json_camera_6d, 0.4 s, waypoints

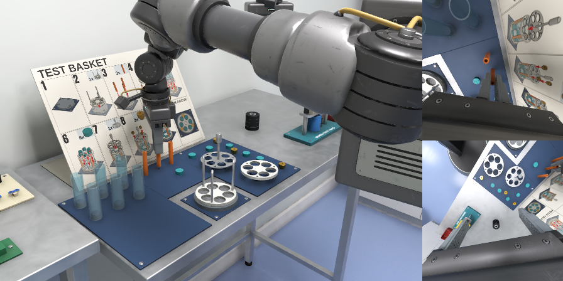R 138 -222 1037, -1 91 41, -99 5 -13, 110. L -133 17 1032, -1 91 41, -31 -40 86, 10. Base. Camera 492, 1 -91 -42
{"right": {"position": [0.138, -0.222, 1.037], "rotation": [0.138, 0.410, -0.902, -0.990, 0.051, -0.128], "gripper": 0.110}, "left": {"position": [-0.133, 0.017, 1.032], "rotation": [-0.952, 0.117, -0.283, -0.306, -0.398, 0.865], "gripper": 0.010}, "base": [0.000, 0.000, 0.000]}

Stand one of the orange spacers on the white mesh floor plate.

{"right": {"position": [0.138, -0.222, 1.036], "rotation": [0.138, 0.410, -0.901, -0.990, 0.051, -0.128], "gripper": 0.110}, "left": {"position": [-0.114, -0.034, 0.989], "rotation": [-0.952, 0.117, -0.283, -0.306, -0.398, 0.865], "gripper": 0.007}, "base": [0.000, 0.000, 0.000]}
